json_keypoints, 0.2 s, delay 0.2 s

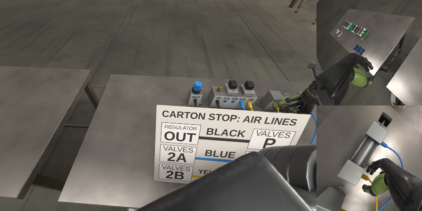R 225 -708 54, 36 46 -81, -37 -73 -58, 40, tips 15 19 125, 24 75 126, 7 75 125, -10 40 66, -21 39 60. L 361 300 343, -14 -23 -96, -74 -62 26, 20, tips 15 -30 125, 24 -64 125, 6 -64 125, -10 -40 66, -21 -39 60. Base. Head -23 52. Camera 90 -31 577, 57 -24 -79, -39 -92 0
{"right": {"points": [182.2, -763.2, 151.6, 236.1, -685.8, 71.6, 213.9, -729.8, 36.8], "thumb": [15.2, 19.4, 124.6], "index": [23.9, 74.7, 125.5], "middle": [6.6, 75.0, 125.4], "ring": [-9.9, 40.2, 66.0], "little": [-21.4, 39.3, 59.9]}, "left": {"points": [377.9, 327.5, 459.0, 346.0, 287.7, 348.6, 375.2, 312.1, 338.4], "thumb": [15.3, -29.6, 124.5], "index": [24.1, -63.9, 125.4], "middle": [6.1, -64.4, 125.3], "ring": [-9.8, -40.4, 66.0], "little": [-21.3, -39.2, 59.5]}, "base": [0.0, 0.0, 0.000], "head": [-0.404, 0.908]}

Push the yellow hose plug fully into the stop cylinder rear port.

{"right": {"points": [164.7, -765.4, 186.8, 220.9, -683.6, 110.2, 194.3, -736.3, 68.5], "thumb": [15.3, 13.2, 124.9], "index": [23.9, 80.5, 125.3], "middle": [6.5, 80.5, 125.6], "ring": [-9.9, 40.0, 66.0], "little": [-21.2, 39.3, 59.3]}, "left": {"points": [377.9, 327.6, 458.9, 346.1, 287.8, 348.5, 375.3, 312.2, 338.3], "thumb": [15.3, -29.7, 124.5], "index": [23.8, -64.6, 125.4], "middle": [6.1, -65.1, 125.4], "ring": [-9.9, -40.5, 66.0], "little": [-20.7, -38.9, 59.5]}, "base": [0.2, 0.0, 0.001]}
